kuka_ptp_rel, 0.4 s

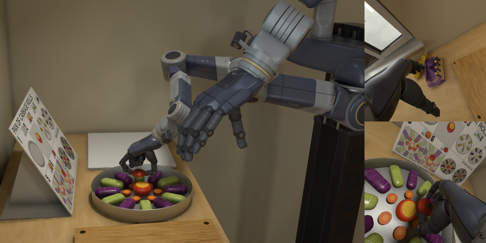R joints 40 85 -110 104 40 -80 106, 508 -190 57, 3 -2 -100, 87 -49 4, 25, tips 16 19 107, 17 73 108, 7 45 62, -10 43 56, -22 41 51. L joints -7 105 62 66 -60 -101 -51, 580 380 387, 0 0 -100, -100 0 0, 96, tips 15 12 123, 21 -106 124, 4 -106 125, -13 -107 122, -28 -104 102. Torso joints 549. Base. Camera 945 1009 675, -41 -85 -32, -91 42 5

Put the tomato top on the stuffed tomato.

R: PTP_REL {A1 -5.58, A2 -2.45, A3 0.81, A4 -2.21, A5 -0.78, A6 -3.12, A7 2.26}
R: GRIP(9.9)
R: SET_thumb({thumb_x -1.5, thumb_y 0.1, thumb_z -0.8})
